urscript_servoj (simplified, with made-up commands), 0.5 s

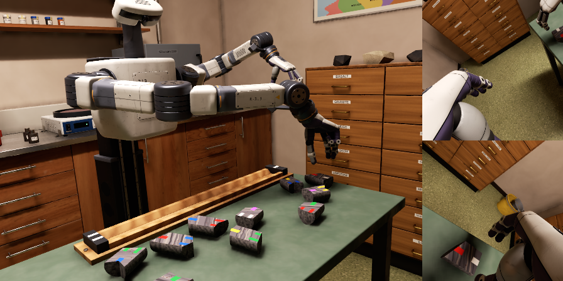R joints 84 -5 -86 48 90 -52 -27, 662 159 93, 16 -5 -99, 28 96 0, 61, tips 15 9 124, 24 85 125, 6 85 125, -10 40 66, -21 39 59. L joints 61 107 -41 123 95 -69 23, 401 440 267, 0 0 -100, -100 0 0, 96, tips 15 12 123, 21 -106 124, 4 -106 125, -13 -107 122, -28 -104 102. Torso joints 687. Base. Camera 1024 -783 366, -62 75 -21, 78 63 -6
right: servoj([1.4700, -0.0811, -1.5056, 0.8393, 1.5640, -0.9041, -0.4686])
right: rq_move(93)
right: set_thumb([0.015, 0.009, 0.124])
right: set_index([0.024, 0.085, 0.125])
right: set_middle([0.006, 0.085, 0.125])
right: set_ring([-0.010, 0.040, 0.066])
right: set_little([-0.021, 0.039, 0.059])
left: servoj([1.0733, 1.8634, -0.7109, 2.1514, 1.6566, -1.2062, 0.4050])
left: rq_move(0)
left: set_thumb([0.015, 0.012, 0.123])
left: set_index([0.021, -0.106, 0.124])
left: set_middle([0.004, -0.106, 0.125])
left: set_ring([-0.013, -0.107, 0.122])
left: set_little([-0.028, -0.104, 0.102])
set_torso([0.687])
set_base([0.000, 0.000, 0.0000])

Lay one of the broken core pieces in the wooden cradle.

right: servoj([1.3967, -0.0809, -1.5634, 0.8424, 1.5419, -0.8161, -0.4658])
right: set_ring([-0.010, 0.041, 0.066])
left: servoj([1.0731, 1.8623, -0.7099, 2.1510, 1.6564, -1.2074, 0.4053])
set_base([0.000, 0.000, 0.0001])
